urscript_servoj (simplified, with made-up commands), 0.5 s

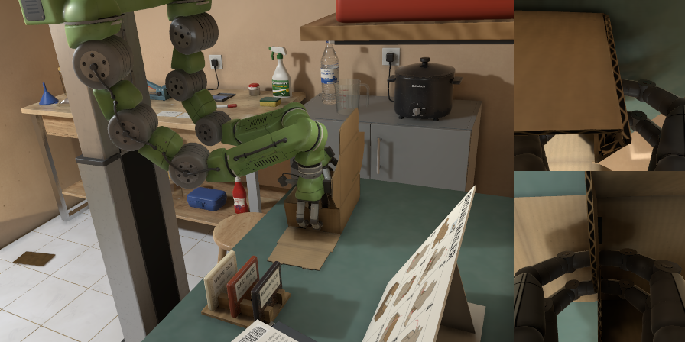R joints -20 13 23 72 128 137 57, 525 -34 18, 2 0 -100, -2 100 0, 0, tips 18 -8 130, 18 6 130, -18 7 131, -18 -8 130. L joints -6 -22 41 89 144 97 68, 526 176 20, 47 6 -88, -4 100 4, 27, tips 18 21 131, 18 -21 131, -18 -21 130, -18 21 131. Torso joints 718. Base. Camera 911 -1050 672, -43 81 -41, 90 43 -9
right: servoj([-0.3565, 0.2352, 0.3990, 1.2601, 2.2274, 2.3938, 1.0024])
right: rq_move(255)
right: set_thumb([0.018, -0.008, 0.130])
right: set_index([0.018, 0.006, 0.130])
right: set_middle([-0.018, 0.007, 0.131])
right: set_ring([-0.018, -0.008, 0.130])
left: servoj([-0.1118, -0.3758, 0.7132, 1.5501, 2.5184, 1.6858, 1.1924])
left: rq_move(201)
left: set_thumb([0.018, 0.021, 0.131])
left: set_index([0.018, -0.021, 0.131])
left: set_middle([-0.018, -0.021, 0.130])
left: set_ring([-0.018, 0.021, 0.131])
set_torso([0.718])
set_base([0.000, 0.000, 0.0000])

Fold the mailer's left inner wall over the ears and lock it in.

right: servoj([-0.3573, 0.2396, 0.3932, 1.2535, 2.2317, 2.3889, 1.0036])
right: set_thumb([0.018, 0.003, 0.121])
right: set_index([0.018, -0.012, 0.115])
right: set_middle([-0.018, -0.012, 0.118])
right: set_ring([-0.018, 0.011, 0.117])
left: servoj([-0.1310, -0.3733, 0.6846, 1.5498, 2.5066, 1.6214, 1.2460])
left: rq_move(202)
left: set_thumb([0.019, 0.021, 0.131])
left: set_index([0.018, -0.021, 0.130])
set_base([0.000, 0.000, 0.0001])
